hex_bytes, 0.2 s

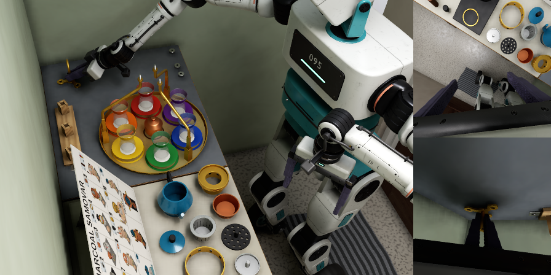R -411 1325 1384, -76 62 18, -22 0 -97, 9. L 318 1094 750, 0 100 0, -83 0 55, 128. Base. Camera 1352, 4 76 65, 100 -5 0

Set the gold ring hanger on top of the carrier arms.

75E82A715800800800FF2800800800800800800000800800800
